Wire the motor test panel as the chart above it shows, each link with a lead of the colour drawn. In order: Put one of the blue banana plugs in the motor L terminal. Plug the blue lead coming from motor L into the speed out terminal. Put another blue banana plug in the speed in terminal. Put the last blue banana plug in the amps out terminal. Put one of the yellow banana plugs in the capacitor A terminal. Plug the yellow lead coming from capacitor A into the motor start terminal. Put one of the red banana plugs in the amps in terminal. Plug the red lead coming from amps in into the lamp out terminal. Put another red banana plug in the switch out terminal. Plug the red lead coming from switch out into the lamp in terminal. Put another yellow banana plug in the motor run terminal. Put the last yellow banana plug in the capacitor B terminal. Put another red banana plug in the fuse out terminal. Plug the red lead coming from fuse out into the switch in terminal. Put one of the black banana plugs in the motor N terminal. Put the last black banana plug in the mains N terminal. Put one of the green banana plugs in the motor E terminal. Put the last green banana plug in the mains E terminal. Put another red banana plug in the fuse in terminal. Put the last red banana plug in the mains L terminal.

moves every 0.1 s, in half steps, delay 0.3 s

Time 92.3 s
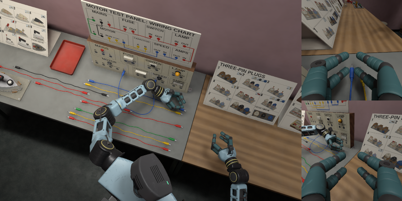C567 R596867360472529591596500529022t518481631i519519631m481520631r481481631e603872236 L557903417584541465461499408015t519517630i519486629m481487629r481513629e453872386

L498500499
L498500499
L498502499t500497500i500503500m500502500r500498500
L499508497t500493498i500510497m500510497r500490497
L499518497t500498500i500502500m500502500r500498500
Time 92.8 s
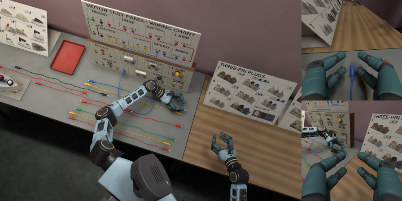C567 R596867360472529591596500529022t518481631i519519631m481520631r481481631e603872236 L557906417583542464461500408023t519520631i519480631m481481631r481519631e455873385

L499528497500498500500t500491497i500512496m500513496r500487496
L499530497t500502501i500497502m500497502r500503502
L499526497
L498518499r500506502
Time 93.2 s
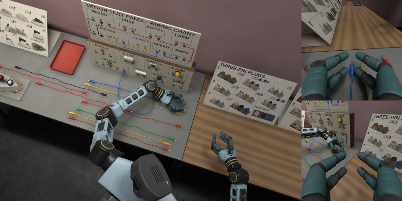C567 R596867360472529591596500529022t518481631i519519631m481520631r481481631e603872236 L557908417583542465461500408013t519515630i519486629m481486630r481514630e455874385

L497510498r500504501
Lr500505501
Lm500499500
Lt500495500i500505500m500505500r500497501
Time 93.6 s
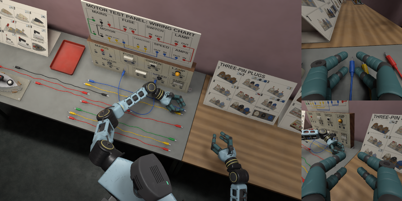C567 R596867359472529591596500529022t518481631i519519631m481520631r481481631e603872236 L557912417584542465462500408017t519517631i519484631m481484631r481514630e456875384

Lr500496500
Lt500495500i500505500
Lt500495500i500505500m500506500r500494500
Lt500495500i500505500m500506500
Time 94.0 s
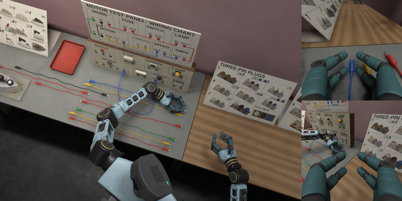C567 R596867360472529591596500529022t518481631i519519631m481520631r481481631e603872236 L557913417584542465462500408017t519516631i519484631m481484631r481516631e456875384

Lt500495500i500505500m500501500r500499500
Lt500495500i500505500m500501499r500499499
Lt500498499i500505498m500508497r500492497
Lt500495497i500510495m500514494r500486494
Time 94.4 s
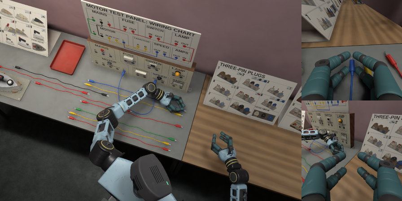C567 R596867360472529591596500529022t518481631i519519631m481520631r481481631e603872236 L557912417584542465462500408002t519509631i519491631m481488632r481514632e456875384

Lt500497498i500507496m500512496r500488496
Lt500500499i500501499m500505498r500493498
L498502499t500503501i500496501m500501500r500496500
hold
Lm500502499r500495499
Lt500501500r500494499
Lr500494498
L500500500m500504498r500493498
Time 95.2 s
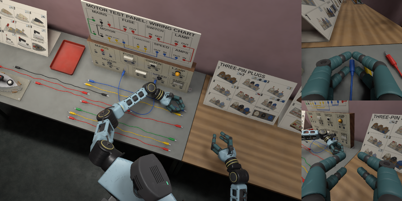C567 R596867359472529591596500529022t518481631i519519631m481520631r481481631e603872236 L557913417584542465462500408000t519508631i519492631m481489632r481514632e456875384

L498486499m500505498r500493498
L496468499501498498500r500492497
L487446501505486496500m500506498r500492497
L477434499511472495500m500507498r500492497
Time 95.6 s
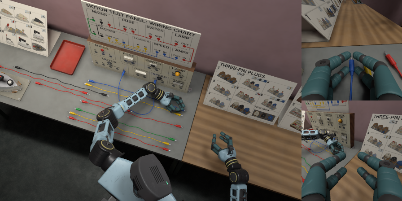C567 R596867359472529591596500529022t518481631i519519631m481520631r481481631e603872236 L557912417584542465462500408003t519509631i519491631m481488632r481513632e456875384

L467436500514458493500r500491497
L462446499518454490500m500508497
L461458501518450490500m500509497e401466487
L461468501519450493500r500491496e412454492
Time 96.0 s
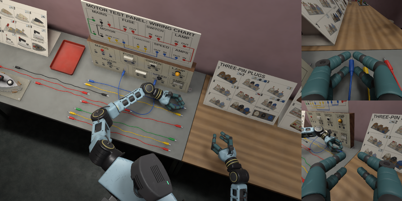C567 R596867360472529591596500529022t518481631i519519631m481520631r481481631e603872236 L555904418587543476471504404003t519509631i519491631m481487632r481512632e449874384

L461478501520452494500m500510496e427456490
L464482496520456494500m500511496r500490496e448496470
L469484496520456494500
L467486502519452496500m500512495
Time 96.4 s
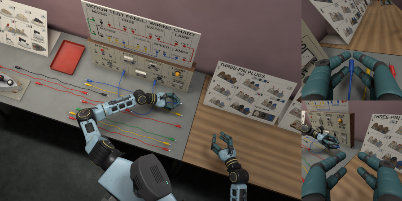C567 R596867360472529591596500529022t518481631i519519631m481520631r481481631e603872236 L549898419591541504498514401003t519510631i519490631m481487632r481511632e431869381

L462490511522446500500r500489496
L457496517521442504500m500513495
L456502519520440506500r500489495
L458506520519442508500m500513495r500488495
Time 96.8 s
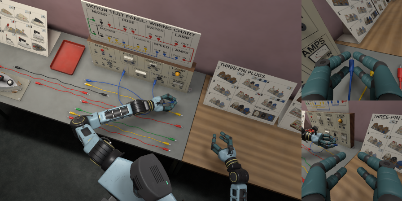C567 R596867360472529591596500529022t518481631i519519631m481520631r481481631e603872236 L543895419587536535527527407003t519510631i519490631m481487632r481511632e424873373

R498500499 L461510520518442509500m500514494e574574388
L464514522518442512500r500487494e584560397
L467516524518442512500e593548406
L471520526517444514500m500515494r500486494e600536417
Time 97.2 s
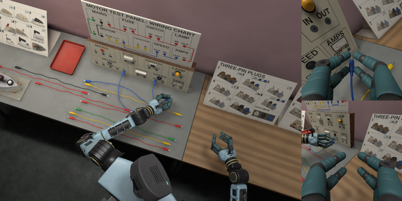C567 R596867360472529591596500529022t518481631i519519631m481520631r481481631e603872236 L536894423569532565553539425003t519510631i519490631m481488632r481512632e430890353

L476524532515444514500e604524437
L480530537512446515500m500515493
L490532541510454514500m500516493r500485494
L497536544507466512500r500485493
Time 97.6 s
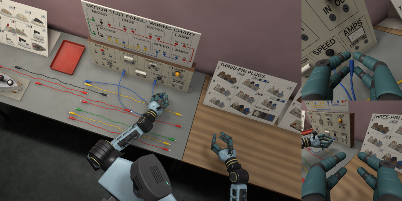C567 R596867360472529591596500529022t518481631i519519631m481520631r481481631e603872236 L530897428542527587571550450003t519510631i519490631m481488632r481512632e444899338

L501530539503478509500
L504524531m500516493r500484493
L502516518m500517492
Lr500483493
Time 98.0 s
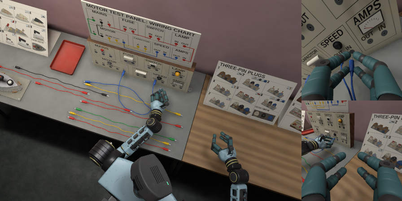C567 R596867360472529591596500529022t518481631i519519631m481520631r481481631e603872236 L528902436517524596577558472003t519510631i519490631m481488632r481512632e459901333

Lr500483492
Lm500518492
Lr500482492
hold
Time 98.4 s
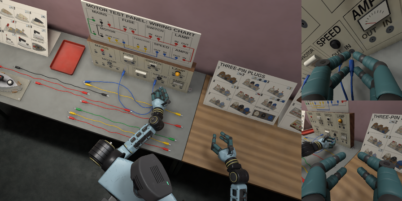C567 R596867360472529591596500529022t518481631i519519631m481520631r481481631e603872236 L528904439514524596576559475003t519510631i519490631m481489632r481512632e463900335

Lm500519491
Lr500481491
L499500504
L503500514498502499500r500480491
L506500520m500520491
L507500526r500480490
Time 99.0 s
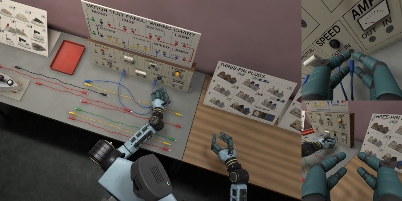C567 R596867360472529591596500529022t518481631i519519631m481520631r481481631e603872236 L528904439514524596576559474003t519510631i519490631m481489632r481512632e464900335

L506498523m500521490
L505498518r500479490
L504496512
L503496509
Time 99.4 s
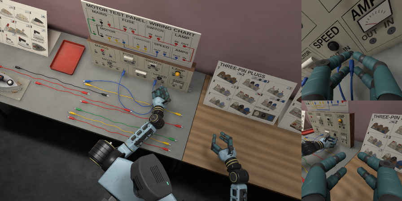C567 R596867360472529591596500529022t518481631i519519631m481520631r481481631e603872236 L529905442514525596576559473003t519510631i519490631m481489632r481512632e465900338

L504494508m500522489r500478489
L504494508
hold
L501498506m500522489r500477489
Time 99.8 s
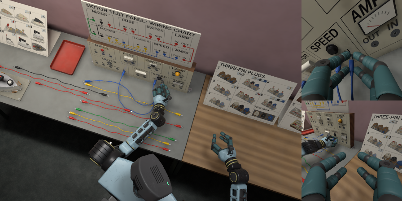C567 R596867359472529591596500529022t518481631i519519631m481520631r481481631e603872236 L530904445514525596576559473003t519510631i519490631m481489632r481512632e466899340

hold
Lm500523489r500477488
Lr500476488
hold
L501498506m500523488
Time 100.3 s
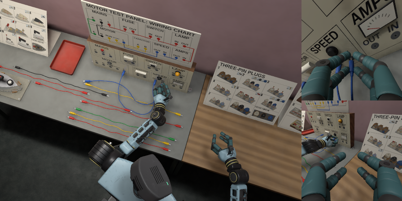C567 R596867359472529591596500529022t518481631i519519631m481520631r481481631e603872236 L531904445514525596576559473003t519510631i519490631m481489631r481512632e467899341

L502498511m500524488
L503498514r500475487
L503498514
L503498514
L504500519m500525487
L503502521r500474487
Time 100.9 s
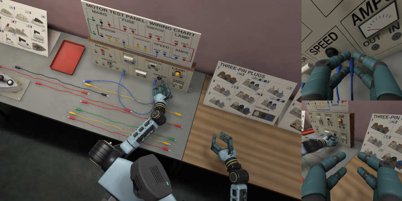C567 R596867359472529591596500529022t518481631i519519631m481520631r481481631e603872236 L531904446514525596576559473003t519510631i519490631m481489631r481511632e468899342

L505502522501502498500
Lr500474486
L500500514m500526487
Lr500473486
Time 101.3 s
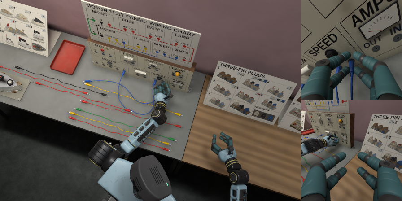C567 R596867359472529592596500529022t518481631i519519631m481520631r481481631e603872236 L532903447514525596576559473003t519510631i519490631m481489631r481511631e469899343

hold
hold
L500502507501500498500
L498500499t500506500i500494500m500521488r500478487
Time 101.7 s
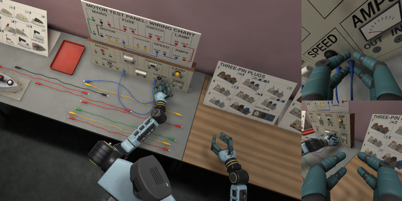C567 R596867359472529592596500529022t518481631i519519631m481520631r481481631e603872236 L532903448514525596576559473003t519510631i519490631m481489631r481511631e469899343

L498500499t500516500i500484500m500509492r500490491
Li500484500m500507492r500492491
L498500499500500500500t500511500m500505493r500495493
Lm500503495r500498495
L496498495m500501497r500500497
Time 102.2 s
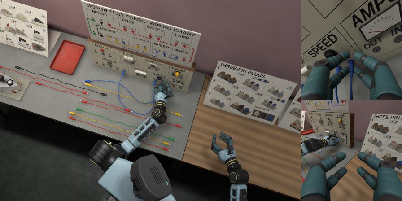C567 R596867360472529591596500529022t518481631i519519631m481520631r481481631e603872236 L532903448514526596577558473013t519515631i519486631m481488631r481511631e469899343

Lm500499499r500502499
Lm500496501r500505501
R499498497 Lm500494502r500507503
R505498482 L497500498m500490504r500510505
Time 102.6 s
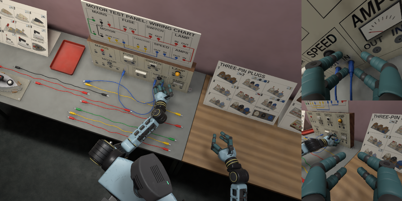C567 R596867360472529591596500529022t518481631i519519631m481520631r481481631e603872236 L532904448514526596577558473036t519526631i519474631m481487627r481512626e469899343

R512498460 L497498493m500491504r500510504
R526498421 L494492477m500493503
R539498387500498500500e453484407 L490480460501502498500e480506480
R548498362e425506407 L482458440499512494500r500502501e455510470
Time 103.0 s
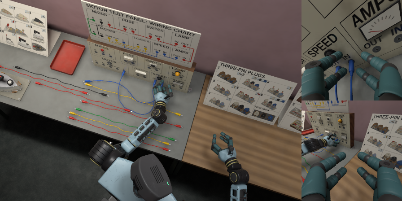C567 R597867359472529591596500529022t518481631i519519631m481520631r481481631e603872235 L532904448514526596577558473036t519526631i519474631m481482628r481518628e469899342

R550498351 L471438428495522489500e428508467
R549500357 L464422431492536483500m500499500e401504483
R543500373 L461414439490546479500e379492509
R531500406 L463410451489554476500
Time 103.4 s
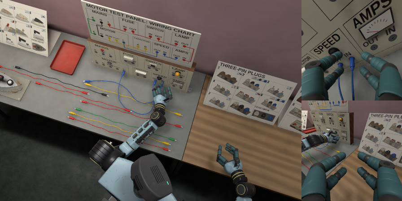C567 R603867342472529591596500529022t518481631i519519631m481520631r481481631e596870221 L531901442516526595577558472036t519526631i519474631m481475631r481525631e465900339

R522500438 L465408458487558477500
R510500466 L467408464484560477500
L467406466480560480500
L467404471479560481500
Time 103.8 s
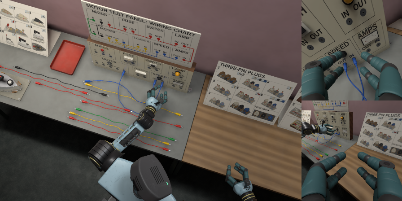C567 R611867320472529591596500529022t518481631i519519631m481520631r481481631e581874212 L525887430541528587573547450036t519526631i519474631m481474631r481526631e446899338

L465404472478560483500t500495500i500506500m500505500r500495500
L466404475476560486500
L465406477474560488500t500495500r500495500
L464410479472560489500t500497499i500505499m500504499r500495499
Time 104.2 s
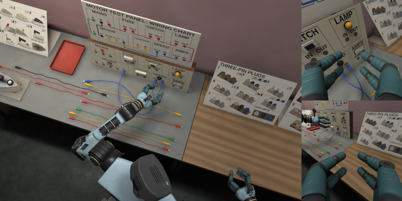C567 R613867315471529591595500530022t518481631i519519631m481520631r481481631e579874211 L520872424571529564556532423036t519526631i519474631m481474631r481526631e422887351

L462416477472560489500t500489496i500517494m500516495r500483494
L462438475475558491500t500496499i500508498m500507498r500493498
L460464474478552493500t500490497i500515494m500515495r500485494
L465494477486536496500t500505503i500492503m500493503r500508503
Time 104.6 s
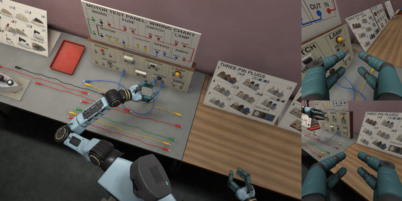C567 R613867315471529591595500530022t518481631i519519631m481520631r481481631e579874211 L515857419590531531527515405025t519521631i519479631m481479631r481521631e408868360

L473512480t500505502
L484514487
hold
L497502498
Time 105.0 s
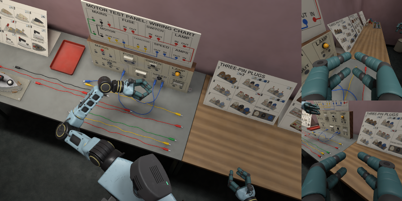C567 R613867316471529591595500530022t518481631i519519631m481520631r481481631e579874212 L508850414596529498498501400005t519512629i519492627m481491628r481509627e410867364

Lm500499500
hold
B500501500
B498506500
B494517500
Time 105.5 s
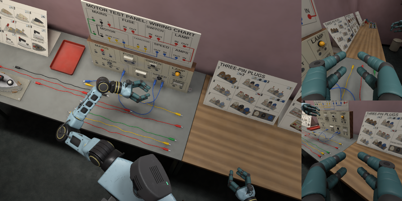C567 R613867315471529591595500530022t518481631i519519631m481520631r481481631e579874211 L507852413596529495495500400022t519519631i519481631m481481631r481519631e410869362

B489530500
R489494502499500497500 B485541499
B482549499
B480556499
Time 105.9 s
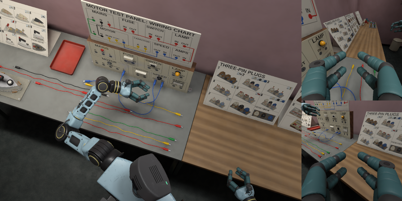C567 R611867316471529591595501530022t518481631i519519631m481520631r481481631e576874213 L505852413595529495495500400022t519519631i519481631m481480631r481519631e407869363

B479560500
B479561500
B479559499
B481555499
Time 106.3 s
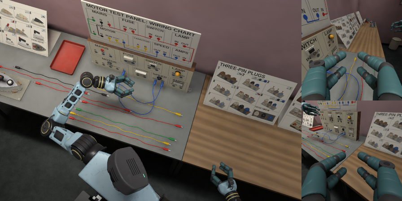C567 R590867323472530591595500530022t518481631i519519631m481520631r481481631e556874219 L483852420596529495495500400022t519519631i519481631m481480631r481519631e387869370

B483548500
B486538500
B490527500
B495515500
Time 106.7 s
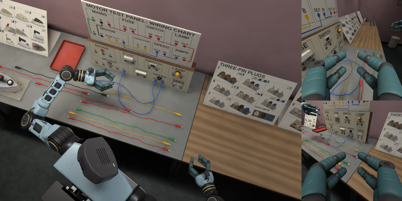C567 R564867331472530591596500530022t518481631i519519631m481520631r481481631e531874227 L458852429596529495495500400022t519519631i519481631m481480631r481519631e362869379

B501507504
B510507516
B521514533
B530522549
